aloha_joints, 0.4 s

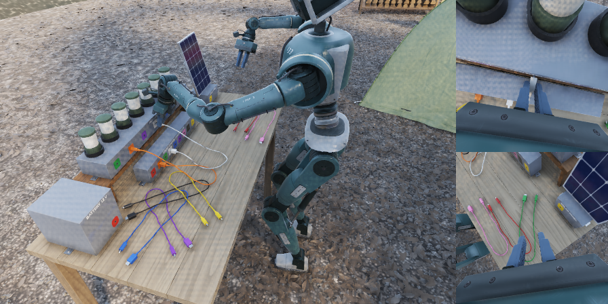R joints 91 83 -89 114 108 -69 -37, 414 -310 228, 20 43 -88, 91 -42 0, 26. L joints 70 29 -66 72 56 -80 37, 638 198 143, 37 0 -93, -1 -100 -1, 12. Torso joints 419. Base. Camera -6 1156 813, 27 -75 -61, -95 -30 -5
[1.219, 0.507, -1.148, 1.249, 0.971, -1.402, 0.652, 0.10, 1.596, 1.456, -1.545, 1.988, 1.887, -1.210, -0.650, 0.23, 0.419, 0.000, 0.000, 0.000]

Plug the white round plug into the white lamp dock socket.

[1.229, 0.466, -1.148, 1.157, 0.949, -1.347, 0.612, 0.00, 1.593, 1.445, -1.547, 1.974, 1.888, -1.210, -0.653, 0.23, 0.419, 0.000, 0.000, 0.000]
